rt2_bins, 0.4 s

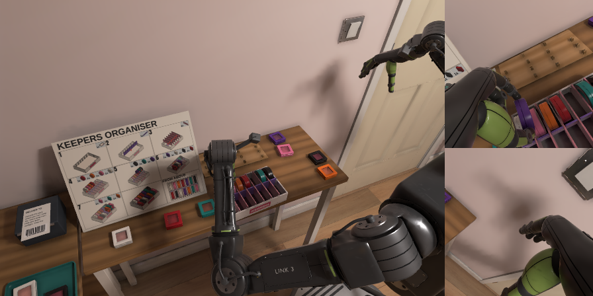R 450 -332 1077, 0 0 -100, 100 0 0, 96, tips 15 -12 123, 21 106 124, 4 106 125, -13 107 122, -28 104 102. L 504 253 908, -11 -23 -97, -98 17 8, 31, tips 15 -15 124, 15 -77 125, 7 -45 63, -10 -43 56, -22 -42 51. Base. Camera -24 613 1621, 61 -39 -69, -54 -84 -1

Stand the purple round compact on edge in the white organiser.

0 128 127 128 128 128 128 0 128 128 128 128 128 128 128 128 128 128 128 128 128 128 128 120 67 122 84 145 136 213 128 128 128 128 128 128 128 128 128 128 128 128 128 128 128 128 128 128
